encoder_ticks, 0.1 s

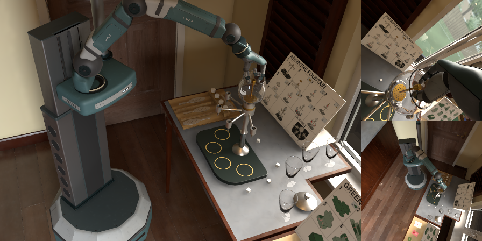R joints -36 30 81 30 -16, 593 398 420, 14 -11 -98, 65 76 1, 12, tips 15 27 125, 16 66 126, 7 43 69. Torso joints 706. Base. Camera 1216 -834 1415, -46 58 -67, 76 65 4
1635,2394,2973,2384,1864,12,15,27,125,16,66,126,7,43,69,706,0,0,2048

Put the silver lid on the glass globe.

1635,2385,2952,2414,1865,12,15,27,125,16,66,126,7,43,70,706,0,0,2048
